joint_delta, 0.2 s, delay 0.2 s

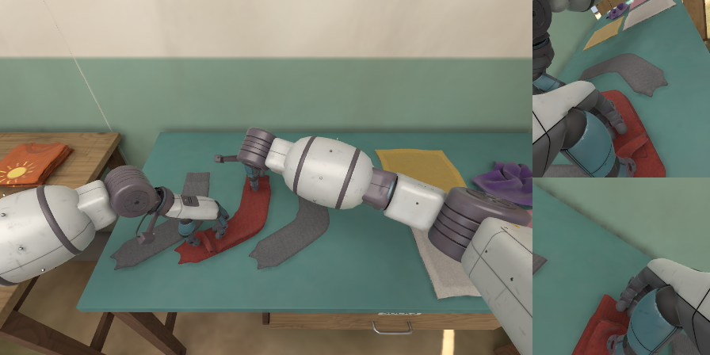R joints 80 23 -76 91 27 -78 72, 786 34 840, 0 1 -100, 100 -8 0, 40, tips 21 28 153, 30 88 154, 6 89 155. L joints 61 59 -59 118 69 -52 -12, 571 161 841, 0 0 -100, -47 89 0, 40, tips 21 -27 153, 30 -88 155, 6 -88 155. Torso joints 491. Base. Head 0 46. Camera 190 0 1458, 70 0 -72, 0 -100 0

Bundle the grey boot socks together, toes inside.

R519514519525525476473499t500500500i500500500m500500499 L518504515533498470542499t500500500i500499500m500500499 B500500500
